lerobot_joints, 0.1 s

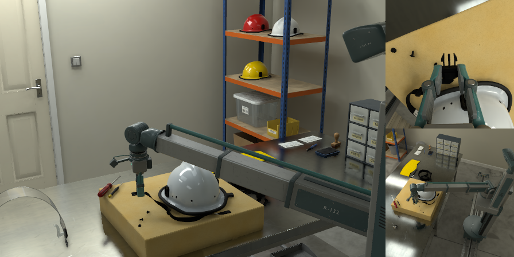R joints -31 99 225 225 0 -99 -42, 821 462 180, 0 0 -100, 96 -29 0, 26. Torso joints 675. Camera -733 1083 937, 84 -46 -30, -48 -87 -2
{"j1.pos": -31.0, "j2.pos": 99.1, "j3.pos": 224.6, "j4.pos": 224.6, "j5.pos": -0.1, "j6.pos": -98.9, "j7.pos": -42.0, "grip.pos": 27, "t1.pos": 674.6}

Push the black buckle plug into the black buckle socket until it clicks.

{"j1.pos": -30.6, "j2.pos": 103.2, "j3.pos": 216.7, "j4.pos": 216.7, "j5.pos": -0.1, "j6.pos": -103.1, "j7.pos": -42.3, "grip.pos": 0, "t1.pos": 674.6}
